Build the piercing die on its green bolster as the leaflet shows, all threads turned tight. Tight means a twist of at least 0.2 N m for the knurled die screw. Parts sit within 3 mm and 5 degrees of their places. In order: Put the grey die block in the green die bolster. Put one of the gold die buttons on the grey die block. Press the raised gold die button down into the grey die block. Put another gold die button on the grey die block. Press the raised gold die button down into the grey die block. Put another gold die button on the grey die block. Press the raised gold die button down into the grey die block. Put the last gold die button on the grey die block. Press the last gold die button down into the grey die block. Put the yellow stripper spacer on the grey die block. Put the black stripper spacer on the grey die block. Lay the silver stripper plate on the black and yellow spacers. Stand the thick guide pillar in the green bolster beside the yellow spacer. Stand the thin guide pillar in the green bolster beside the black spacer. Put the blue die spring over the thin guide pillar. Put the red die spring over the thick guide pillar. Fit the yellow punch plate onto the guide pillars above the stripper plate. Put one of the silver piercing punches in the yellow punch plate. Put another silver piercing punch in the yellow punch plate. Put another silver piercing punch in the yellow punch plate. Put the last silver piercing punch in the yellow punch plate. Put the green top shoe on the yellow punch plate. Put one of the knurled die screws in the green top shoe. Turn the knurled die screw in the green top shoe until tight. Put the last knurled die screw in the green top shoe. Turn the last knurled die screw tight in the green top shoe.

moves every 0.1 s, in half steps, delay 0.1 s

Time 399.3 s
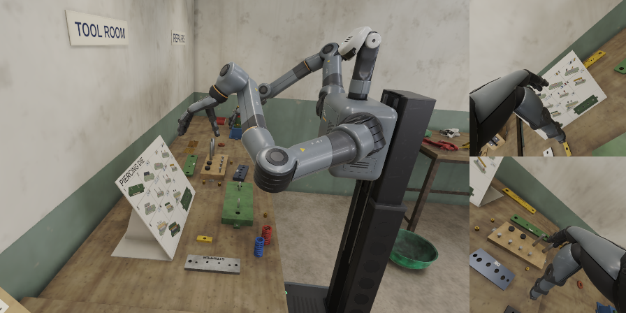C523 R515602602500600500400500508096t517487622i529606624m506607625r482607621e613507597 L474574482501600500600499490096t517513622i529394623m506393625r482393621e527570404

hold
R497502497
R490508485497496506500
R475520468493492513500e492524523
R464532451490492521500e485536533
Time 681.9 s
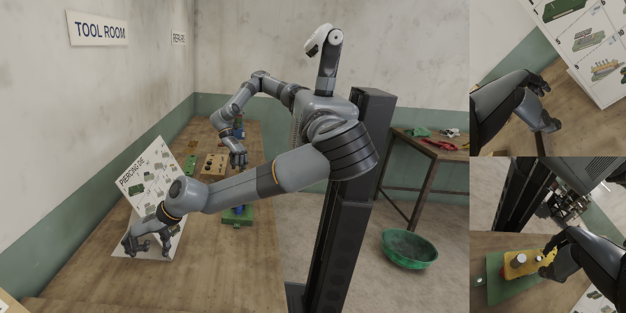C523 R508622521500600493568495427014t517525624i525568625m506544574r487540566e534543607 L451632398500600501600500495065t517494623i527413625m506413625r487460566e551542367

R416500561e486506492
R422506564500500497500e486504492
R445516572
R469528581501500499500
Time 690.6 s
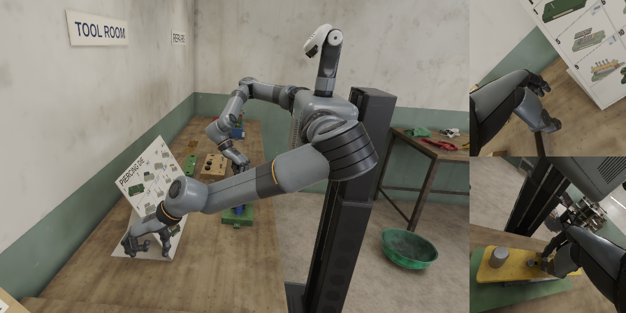C523 R513630509507600495584491446000t517535624i525559625m506545563r486543556e519551596 L451633398500600501600500495065t517494623i527413625m506413625r487460566e551542367

Rt502507498i499494498
Rt501502500i500498500
Rt500499500i500501500
Rt500498500i500501500
Rt500498500i500502500
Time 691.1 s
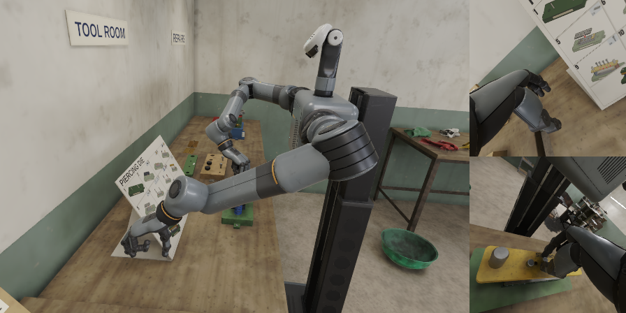C523 R513630509507600495584491446002t516534624i525560625m506545563r486543556e519551596 L451633398500600501600500495065t517494623i527413625m506413625r487460566e551542367

Rt500498500i500503500
Rt500493500i500505500m500499503r500499502
Rt501492500i501503500m500499507r500499505
Rt501492500m500499508r500499505
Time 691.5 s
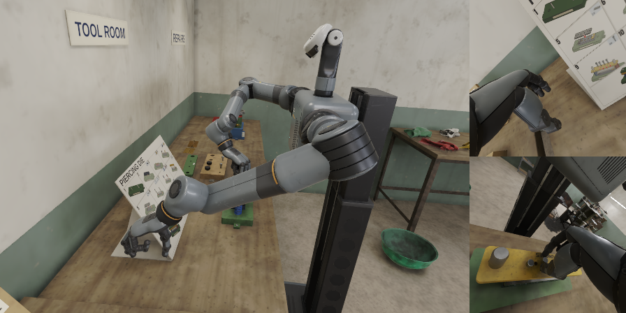C523 R514630509507600495584491446004t516533624i525563625m506545563r486543556e519551596 L451633398500600501600500495065t517494623i527413625m506413625r487460566e551542367

Rt501494500m500500506r500499505
R500500500t500495500m500500505r500499505
R500496500r500499505
R500494500t500498500
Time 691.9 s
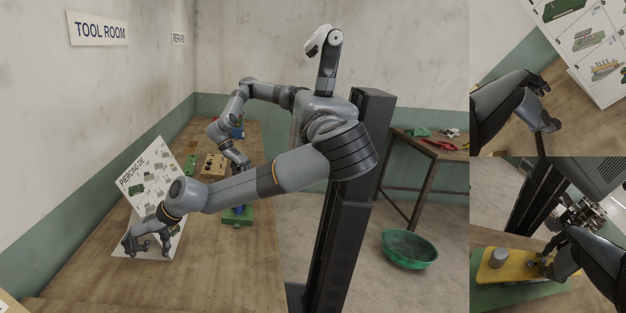C523 R514630509507600495584491446012t517526623i525565625m506544572r487541562e519551596 L451633398500600501600500495065t517494623i527413625m506413625r487460566e551542367

Rt500502500
R500498500t500503500
Rt500503500
Rm500500501
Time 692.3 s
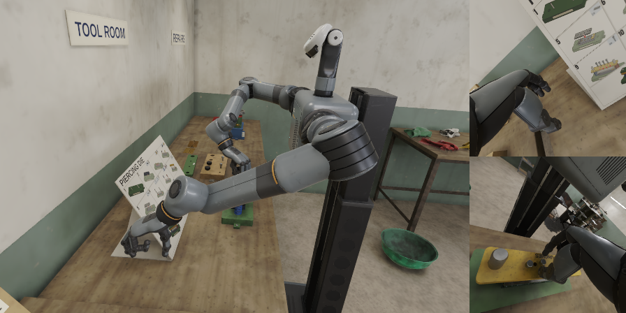C523 R514629509507600495584491446012t517526623i525565625m506543574r487541566e519550596 L451633398500600501600500495065t517494623i527413625m506413625r487460566e551542367

R500496500t500499500i500503500
R499486501
R494474506
R482466522
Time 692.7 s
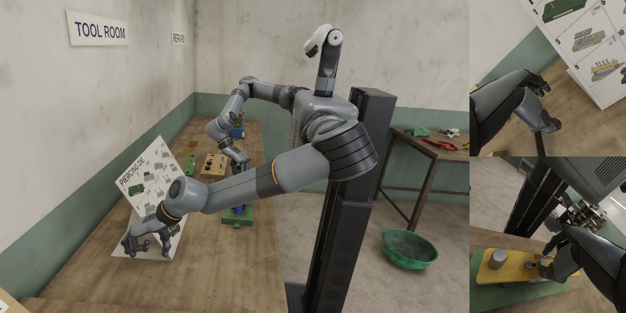C523 R513627509507600495584491446014t517525623i525568625m506543575r487541566e520550596 L451633398500600501600500495065t517494623i527413625m506413625r487460566e551542367

R465466542
R446480562
R433494577e517492514
R426500585
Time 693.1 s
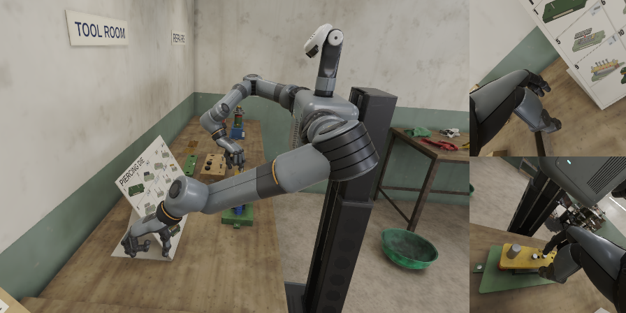C523 R504622519507600495584491446014t517525623i525568625m506543575r487541566e524547600 L451633398500600501600500495065t517494623i527413625m506413625r487460566e551542367

R429500585
R441506587
R455516593e511506511
R478526598e520502517
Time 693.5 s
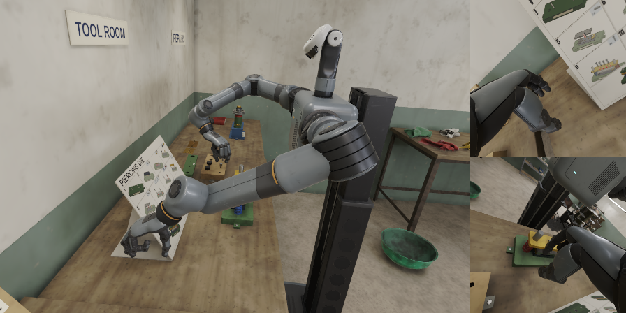C523 R490622538507600495584491446014t517525623i525568625m506543575r487541566e527548603 L451633398500600501600500495065t517494623i527413625m506413625r487460566e551543367

R496534602501498501500e529506522
R506538603e533506524
R509540603
R509540597
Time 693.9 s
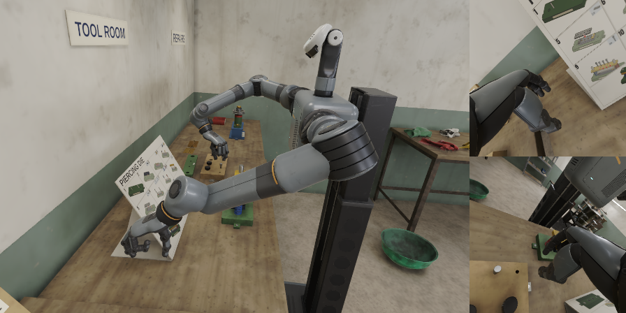C523 R489630560507600495584491447014t517525623i525568625m506543575r487541566e532548607 L451632398500600501600500495065t517494623i527413625m506413625r487460566e551542367

R506538586500500500500
R504532562
R502526535
R500514514
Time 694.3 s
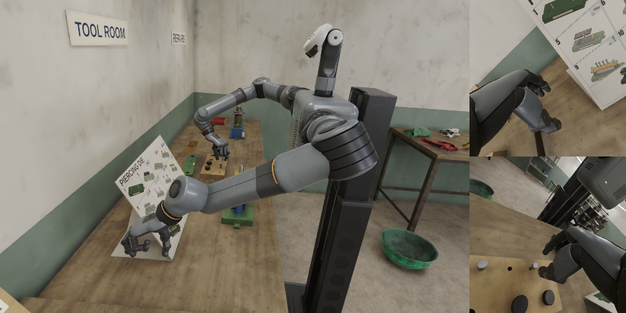C523 R490637576507600494584491447014t517525623i525568625m506543575r487541566e537551610 L451632399500600500600500495065t517494623i527413625m506413625r487460566e551542367

hold
hold
hold
R500502500
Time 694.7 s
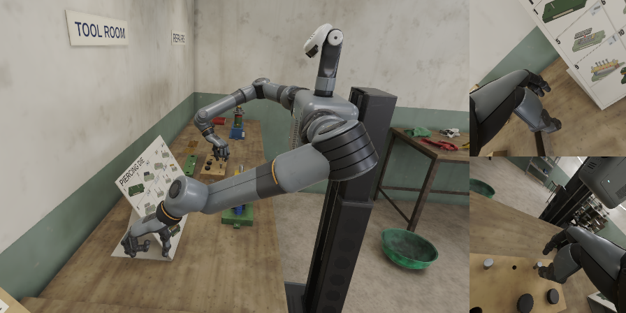C523 R490639577507600495584491447014t517525623i525568625m506543575r487541566e537552610 L451633398500600501600500495065t517494623i527413625m506413625r487460566e551542367

R500508500
R501518499
R501524499
R501524499
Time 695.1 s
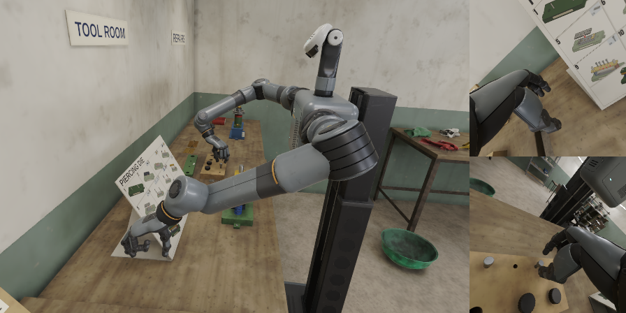C523 R490641577507600495584491447014t517525623i525568625m506543575r487541566e537553610 L451633398500600501600500495065t517494623i527413625m506413625r487460566e551542367

R500518500e491502494
R500508500
hold
hold
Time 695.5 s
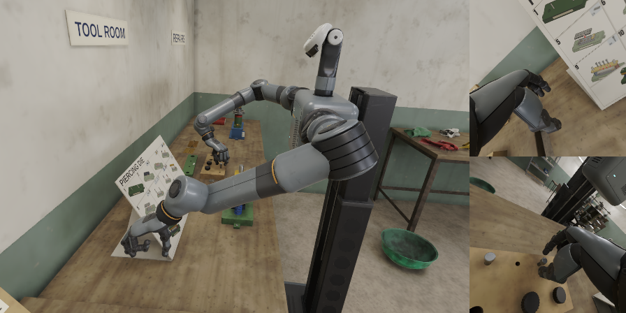C523 R489644577507600495584491447014t517525623i525568625m506543575r487541566e535554609 L451633398500600501600500495065t517494623i527413625m506413625r487460566e551542367

R501500501
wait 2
Rt500505500i500495500
hold
Ri500495500
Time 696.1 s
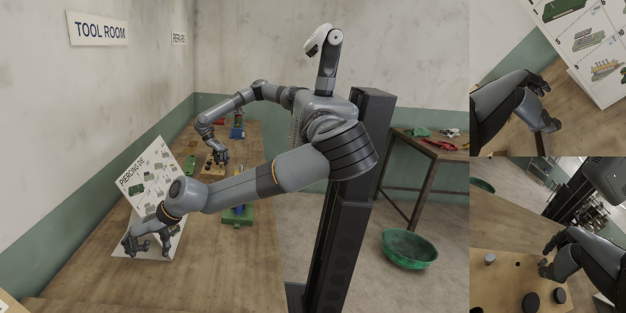C523 R490644577507600495584491447011t517527623i525566625m506543575r487541566e535554609 L451633398500600501600500495065t517494623i527413625m506413625r487460566e550542367

Rt500503500i500495500
Rt500503500i500495500
Rt500503500i500495500
Rt500503500i500494500
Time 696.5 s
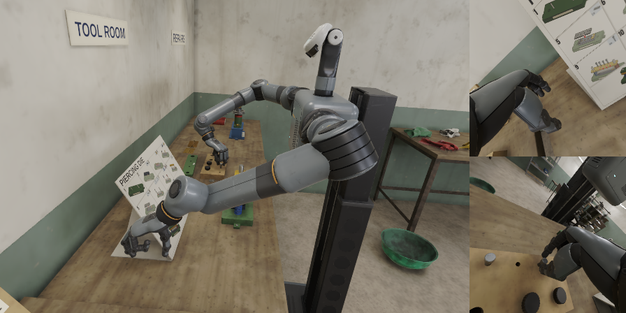C523 R490644577507600495584491447004t517531623i525560625m506543575r487541566e535554609 L451633398500600501600500495065t517494623i527413625m506413625r487460566e550542367

Rt500499500i500497500
Rt500503499i499496498m500500499
Rt501508498i500493497m500500497r500500497
R500496500t501510497i499492496
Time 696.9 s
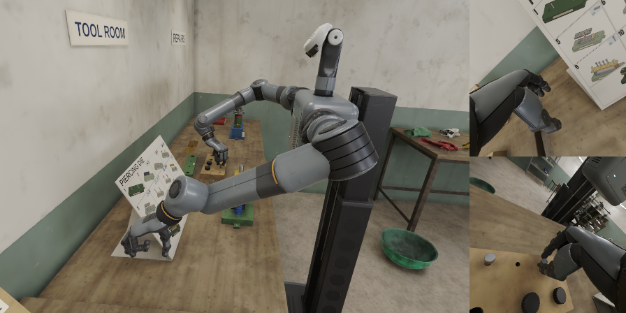C523 R490644577507600495584491447003t517531624i524557625m506543575r487541566e535554609 L451633398500600501600500495065t517494623i527413625m506413625r487460566e550542367

R500488500t501510497m500500497r500500497
R501472499m500500497r500500497
R501456496t502509498i499491497m500500497r500500497
R503444486m500500497
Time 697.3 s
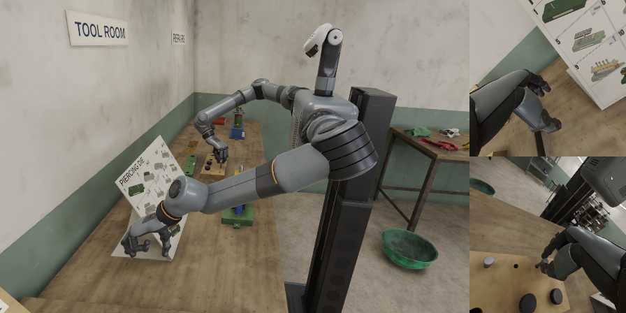C523 R490640577507600495584491447000t516533623i524557624m506544571r487541562e536553610 L451633398500600501600500495065t517494623i527413625m506413625r487460566e551542367

R508442469t503509498m500500497r500500497
R516444446m500500497
R521444426500500500500m500500497r500501497
R525446416e503472497
